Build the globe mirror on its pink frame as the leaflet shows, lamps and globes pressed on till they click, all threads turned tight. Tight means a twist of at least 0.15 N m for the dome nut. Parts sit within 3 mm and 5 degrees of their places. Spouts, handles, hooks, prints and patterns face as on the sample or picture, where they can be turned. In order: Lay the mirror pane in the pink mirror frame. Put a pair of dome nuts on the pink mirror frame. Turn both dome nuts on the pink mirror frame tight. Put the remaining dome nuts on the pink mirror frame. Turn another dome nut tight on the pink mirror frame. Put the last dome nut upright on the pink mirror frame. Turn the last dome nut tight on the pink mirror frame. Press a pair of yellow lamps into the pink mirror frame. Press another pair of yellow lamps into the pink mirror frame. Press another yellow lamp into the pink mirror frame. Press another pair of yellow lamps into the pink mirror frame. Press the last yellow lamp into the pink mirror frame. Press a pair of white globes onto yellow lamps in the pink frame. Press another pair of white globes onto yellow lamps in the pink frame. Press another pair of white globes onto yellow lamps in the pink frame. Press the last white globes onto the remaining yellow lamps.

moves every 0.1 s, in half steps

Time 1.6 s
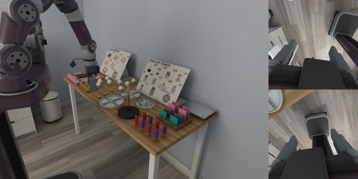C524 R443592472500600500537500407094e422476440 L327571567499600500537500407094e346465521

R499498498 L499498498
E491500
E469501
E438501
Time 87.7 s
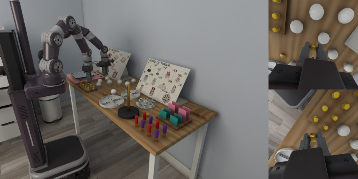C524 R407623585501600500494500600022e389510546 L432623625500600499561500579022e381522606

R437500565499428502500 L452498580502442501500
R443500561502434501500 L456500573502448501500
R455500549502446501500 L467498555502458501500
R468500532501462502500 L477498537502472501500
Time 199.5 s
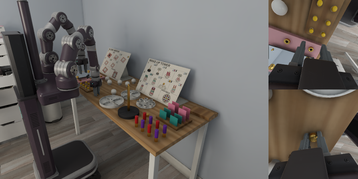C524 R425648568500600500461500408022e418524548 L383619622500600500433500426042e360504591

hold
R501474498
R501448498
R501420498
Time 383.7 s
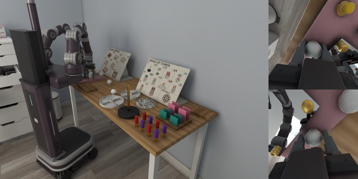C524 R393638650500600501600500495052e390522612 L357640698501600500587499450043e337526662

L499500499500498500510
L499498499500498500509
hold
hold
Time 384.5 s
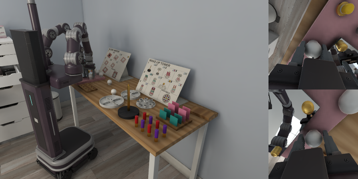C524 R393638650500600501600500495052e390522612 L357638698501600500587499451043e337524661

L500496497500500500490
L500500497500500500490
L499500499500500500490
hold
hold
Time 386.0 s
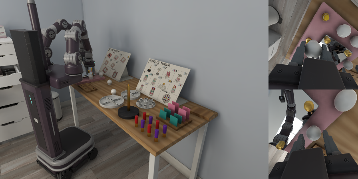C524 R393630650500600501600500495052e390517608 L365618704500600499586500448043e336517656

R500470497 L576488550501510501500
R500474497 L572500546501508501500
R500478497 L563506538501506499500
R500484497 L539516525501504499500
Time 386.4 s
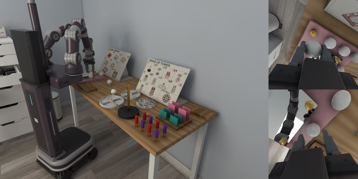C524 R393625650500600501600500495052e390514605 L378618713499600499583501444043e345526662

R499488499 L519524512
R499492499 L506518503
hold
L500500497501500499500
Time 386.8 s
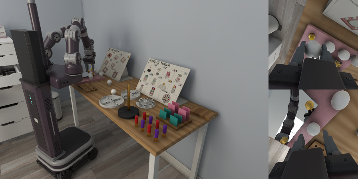C524 R393624650500600501600500495052e390513605 L380621714499600500583501444043e347529664

hold
hold
L497516500
L493536502
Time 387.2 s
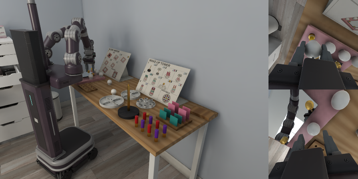C524 R393624650500600501600500495052e390513605 L379624714500600500583500444043e347530664

L493552502
L497556500
L499548499
L499532499
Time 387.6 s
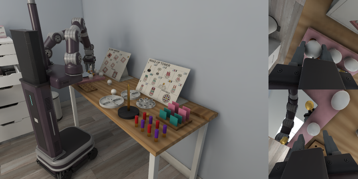C524 R393624650500600501600500495052e390513605 L379635715500600500582500443043e348536667

L499522499
L500516497
L500510497
hold
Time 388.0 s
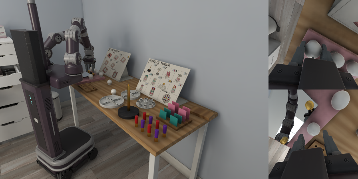C524 R393624650500600501600500495052e390513605 L379638715500600500582500443043e348539668

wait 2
L501500499
L501506499
L501510499
L501516499
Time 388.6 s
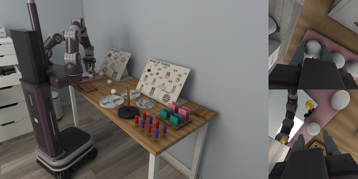C524 R393624650500600501600500495052e390513605 L379638715500600500582500443043e349539668

L501520499
L500524497
R501500501 L500526497
L500526497
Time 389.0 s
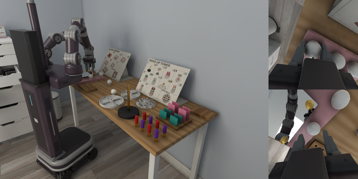C524 R393624650500600501600500495052e390513605 L379639715500600501582501443043e349540668

hold
hold
hold
L500512497
L500504497499500501510
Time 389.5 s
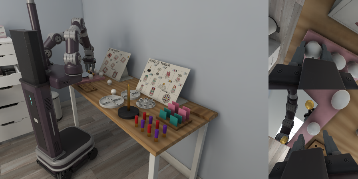C524 R393624650500600501600500495052e390513605 L379639715500600501582501443043e349540668

L500502497
L500500497500500500500
L500496497
hold
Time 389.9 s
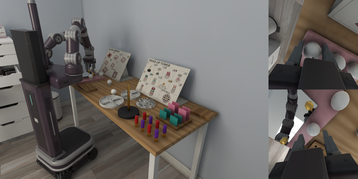C524 R393624650500600501600500495052e390513605 L379640715499600500582501443053e349540668

hold
R503500497500500500510 L500494497
R511500485500504500500 L500474497
R524498471500510500500 L500452494500500500509
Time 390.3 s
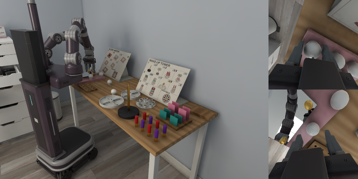C524 R394624650500600501600500494062e390513604 L379639715499600500582501443053e348538668

R536498454500514500500 L499432475501504499500
R548498444500518500500 L498426449501508499500
R555498434499522499500 L496446421501514499500
R559498432499524499500 L497474402501518496500
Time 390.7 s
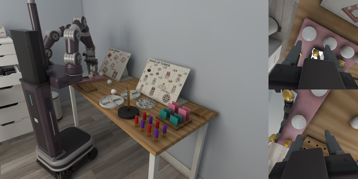C524 R403624638500600501598500481062e395510598 L378625705501600502579500439062e346525659

R560500431499524499500 L499492391501520496500
R560500431499524499500 L503498389501520496500
R559498432499524499500 L515500392500520497500
R560498431499524499500 L529500394501522496500
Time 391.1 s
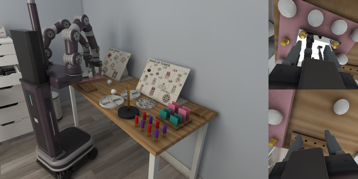C524 R416624624500600500593500464062e401507590 L380624683504600503569499428062e345516646

R559500429499522499500 L548500403501524496500
R560500431499522499500 L562500411501526496500
R559498432499524499500 L575500420503526494500
R559498432499524499500 L583500427503524494500
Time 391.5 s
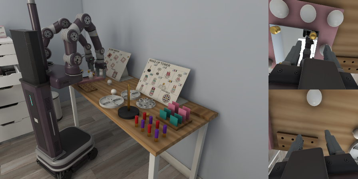C524 R428624609499600500586501449062e407506583 L393624664508600504555499417062e350515636

R559498432499524499500 L587498431501524493500
R559498432499524499500 L589498435501524493500
R560498431499524499500 L590500433501524493500
R560498431497524497500 L590500433503524494500
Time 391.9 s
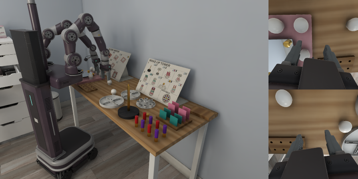C524 R441624595499600501576501435062e413505576 L411624651512599504540499409062e358518629

R560498431497522497500 L590498433503524494500
R559498432499522499500 L590498433501524493500
R555498436499522499500 L589500435501524493500
R548502441497522497500 L583502438501524493500
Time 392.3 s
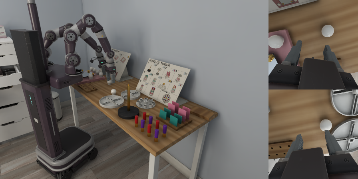C524 R453624581499600501564501423062e420507570 L430624637516599504524500403062e368524623

R539512454497516497500 L568510449501520493500
R525522469499510499500 L551520462501514496500
R512528484 L527530479500508497500
R504526496 L511532491
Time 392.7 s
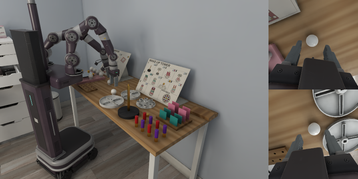C524 R459628574499600500557500418062e426510567 L442628629518598503514500401062e374532619

R499516499 L501522499
hold
L499498499
hold
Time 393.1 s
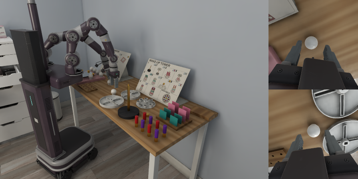C524 R459631574500600500557500418062e427511567 L442631629519598502514500401062e375534619

hold
hold
R496498502 L496498502
hold
hold
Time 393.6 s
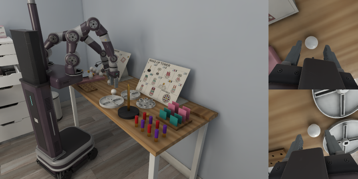C524 R459631574500600500558500418062e427511568 L442631629519598502514500401062e375534619

L497498500
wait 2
R494514497 L497514503
R493532493 L496532504
R494544495 L496546504
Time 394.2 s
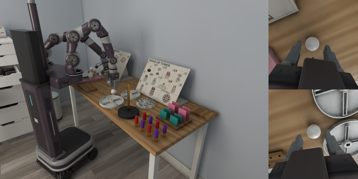C524 R459635573500600500558500418062e429513568 L442636630519598502514500401062e376536620

R496548496 L497548503
R496540496 L496540502
R497528497 L497528500501500499500
R497512500 L496514499
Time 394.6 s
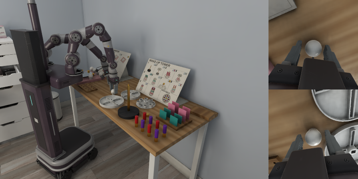C524 R458643573500600500558500418062e435520569 L442643630519598503514500401062e378541620

R497502500
hold
R497498500500500500460 L497496500500500500460
R497498500500500500460 L500498500500500500460
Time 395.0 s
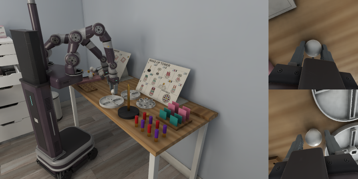C524 R458643573500600500558500418046e435520569 L441644630519598503513500401044e378542620

R499498499500500500460 L500498500500500500460
R499498499500500500490 L497498500500500500490
R499498499500500500490 L497498500500500500490
R497498500500500500490 L497498500500500500490
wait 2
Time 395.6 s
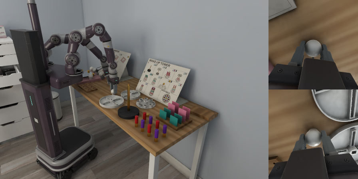C524 R458643573500600500558500418043e435520569 L442644630519598503513500401044e379542620

hold
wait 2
R499476499 L499476499
R497450500 L499450499
R494422503 L494422500
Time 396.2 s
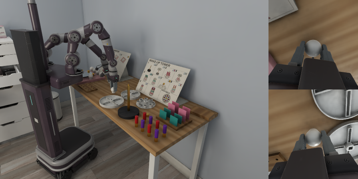C524 R458637573500600500558500418043e432516568 L442637630519598503513500401044e377539620

R489408506 L487408505
R471408517500494500500 L471406520500494500500
R452418532500484500500 L455416535500488500500
R431444546500474500500 L436442553500480500500
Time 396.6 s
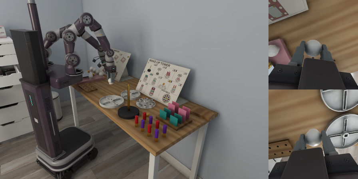C524 R451619578501600499563499423043e416504567 L435619635520598504519500402044e369525621

R418468555500466503500 L422466565499474501500
R411488559500464503500e458478519 L417486568499470501500e472480515
R409496561501464501500 L414496568500470503500
R408500562501464501500 L411500571501472501500
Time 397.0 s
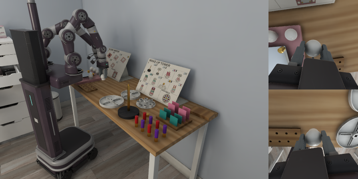C524 R436617589501600499579498439043e405499570 L420617648518598507536499407044e358517626

R407500561503464503500 L410500569501474501500
R405498560503464503500 L411498571501472501500
R408500560502466504500 L411498571501472501500
R409500561500466503500 L413500569500472500500
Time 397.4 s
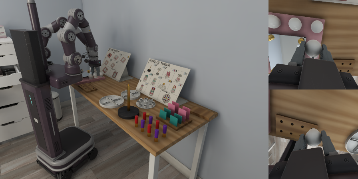C524 R417617601501600499592499460043e397499574 L402617662517598510554500416044e349512632

R408500562500466503500 L413500569500472500500
R407500561503466503500 L413500569501472501500
R407500561503464503500 L413500569500472503500
R407498561502464504500 L413500569500472503500
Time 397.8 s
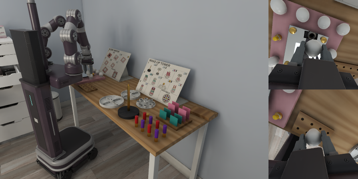C524 R396617616501600499599498488043e391500580 L382617678514598513571499430044e340510637

R407498561500466503500 L413500569501474501500
R408500560500466503500 L413500569501474501500
R409500558500466503500 L413500569501472501500
R419502553502468504500 L422502562501474501500
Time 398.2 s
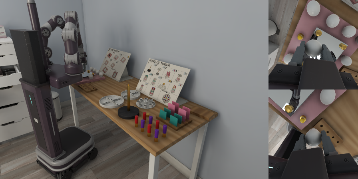C524 R378617629501600499599499512043e384502589 L364617692512598515583499444044e332509643

R430508544503472503500 L435506551501478501500
R455518529501482501500 L458518532500486503500
R477526514 L478526515
R493520505 L493520505501498501500
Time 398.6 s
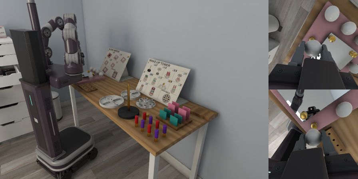C524 R370621635501600499597500522043e378506595 L357621698510598516587499451044e330512648

R499508499501500501500
hold
hold
hold
hold
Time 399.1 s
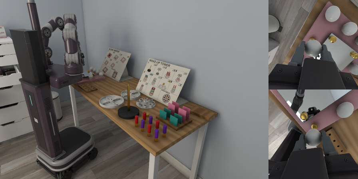C524 R370621635500600499597500522043e378507596 L357622698510598517587500452044e330512649

R501498499 L501498499
R503500497 L503498497
hold
hold
hold
